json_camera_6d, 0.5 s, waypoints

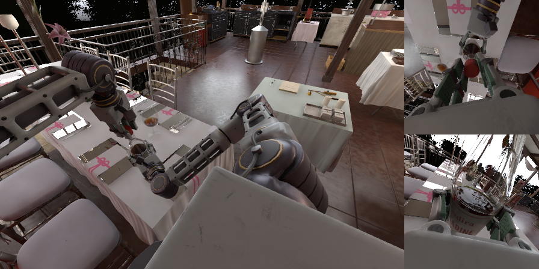R -271 70 721, -62 -47 63, 77 -53 36, 68. L -256 -18 561, -4 52 85, -25 82 -51, 29. Camera 681, 0 -76 -66
{"right": {"position": [-0.271, 0.070, 0.721], "rotation": [-0.158, -0.707, -0.689, 0.770, -0.525, 0.362], "gripper": 0.068}, "left": {"position": [-0.256, -0.018, 0.561], "rotation": [0.967, 0.235, -0.095, -0.250, 0.821, -0.513], "gripper": 0.029}}

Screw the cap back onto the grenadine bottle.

{"right": {"position": [-0.271, 0.068, 0.717], "rotation": [-0.158, -0.702, -0.695, 0.769, -0.529, 0.359], "gripper": 0.059}, "left": {"position": [-0.256, -0.016, 0.562], "rotation": [0.449, 0.778, -0.440, -0.892, 0.364, -0.269], "gripper": 0.000}}
